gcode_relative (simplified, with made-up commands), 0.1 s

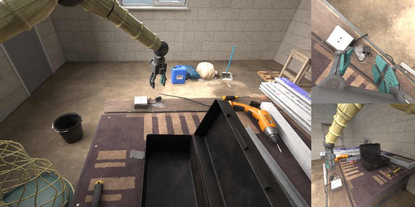R 937 -345 151, 2 10 -99, 93 -35 -2, 64. Camera 257 -936 654, 60 53 -59, 67 -74 1

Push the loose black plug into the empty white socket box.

G91 G1 X5.5 Y2.2 Z-12.6 A0.0 B-0.1 C0.7 S63.7
